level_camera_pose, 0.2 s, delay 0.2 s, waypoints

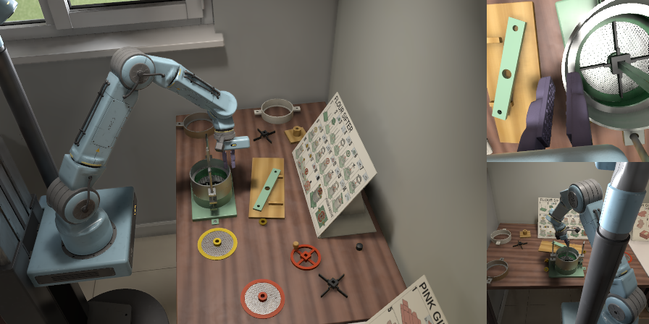R -88 1002 1111, 5 91 -42, -99 1 -10, 13. Camera 1153, -2 67 75, 100 4 0
R478751528505591458401501490013

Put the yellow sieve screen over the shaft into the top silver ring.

R475733513491588454402500520040
